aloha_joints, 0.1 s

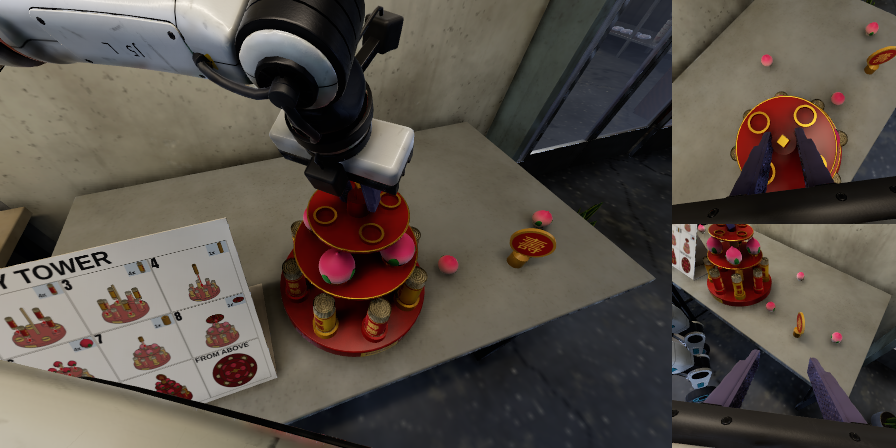R joints 49 101 -44 78 -40 88 -78, 388 -511 293, 35 61 -72, 87 -50 0, 70. L joints 108 29 -90 122 -98 84 80, 433 42 262, 44 -12 -89, -26 -97 0, 33. Torso joints 379. Base. Head 12 50. Camera 145 16 543, 63 13 -77, 21 -98 0
[1.885, 0.502, -1.565, 2.129, -1.717, 1.466, 1.388, 0.26, 0.849, 1.763, -0.773, 1.360, -0.705, 1.528, -1.367, 0.55, 0.379, 0.000, 0.000, 0.000, 0.209, 0.873]

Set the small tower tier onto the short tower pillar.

[1.885, 0.502, -1.564, 2.129, -1.717, 1.466, 1.388, 0.39, 0.849, 1.763, -0.773, 1.360, -0.705, 1.528, -1.367, 0.55, 0.379, 0.000, 0.000, 0.000, 0.208, 0.873]
